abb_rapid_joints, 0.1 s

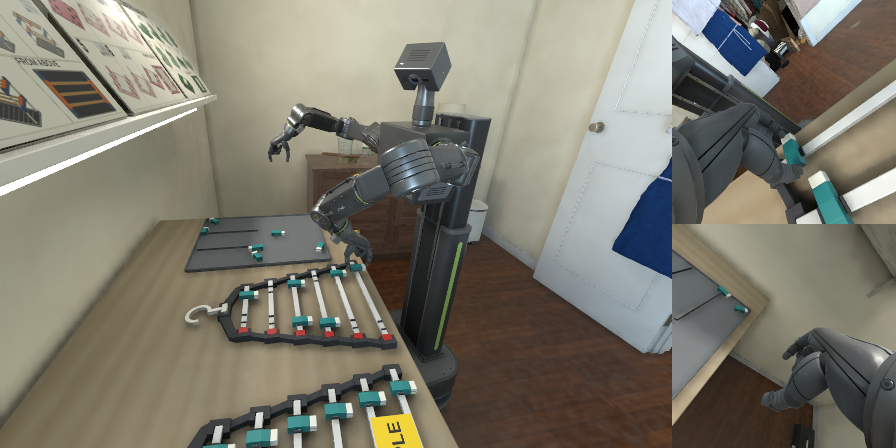R joints 144 93 -128 124 70 -79 47, 441 -403 222, 0 0 -100, 96 -26 0, 36, tips 13 6 105, 12 72 106, 5 36 62, -8 34 56, -18 33 50. L joints 104 35 -131 114 124 -74 -127, 325 166 33, -1 -1 -100, 99 -11 -1, 28, tips 12 -12 104, 12 -66 105, 5 -38 53, -8 -36 47, -18 -35 43. Torso joints 689. Base. Camera 674 857 523, -33 -84 -42, -94 35 4
T_ROB_R: MoveAbsJ [144.0,92.8,-128.2,124.0,69.8,-78.7,47.4], vmax, fine, tool0;
T_ROB_R: g_MoveTo 35.6;
T_ROB_R: Set_thumb [12.7,6.0,104.6];
T_ROB_R: Set_index [12.5,72.2,105.6];
T_ROB_R: Set_middle [5.2,36.2,62.0];
T_ROB_R: Set_ring [-8.1,33.7,55.5];
T_ROB_R: Set_little [-17.7,33.2,49.8];
T_ROB_L: MoveAbsJ [104.4,35.1,-131.3,114.0,124.1,-73.7,-127.2], vmax, fine, tool0;
T_ROB_L: g_MoveTo 27.6;
T_ROB_L: Set_thumb [11.8,-11.8,104.2];
T_ROB_L: Set_index [12.1,-66.1,105.3];
T_ROB_L: Set_middle [5.1,-38.0,53.0];
T_ROB_L: Set_ring [-8.4,-35.9,47.1];
T_ROB_L: Set_little [-18.2,-35.2,43.1];
Set_torso [689.1];
Set_base [0.0,0.0,0.0];

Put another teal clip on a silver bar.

T_ROB_R: g_MoveTo 36.0;
T_ROB_R: Set_thumb [12.8,5.9,104.9];
T_ROB_R: Set_index [12.5,72.4,105.6];
T_ROB_R: Set_middle [5.2,36.2,62.1];
T_ROB_R: Set_ring [-8.1,33.8,55.6];
T_ROB_R: Set_little [-18.3,33.1,49.0];
T_ROB_L: MoveAbsJ [103.9,35.0,-131.4,113.8,123.8,-73.4,-127.3], vmax, fine, tool0;
T_ROB_L: g_MoveTo 13.7;
T_ROB_L: Set_thumb [12.4,-13.3,104.2];
T_ROB_L: Set_index [12.7,-64.6,105.3];
T_ROB_L: Set_middle [5.2,-38.0,52.9];
T_ROB_L: Set_ring [-8.6,-35.3,46.6];
T_ROB_L: Set_little [-17.9,-35.2,43.2];
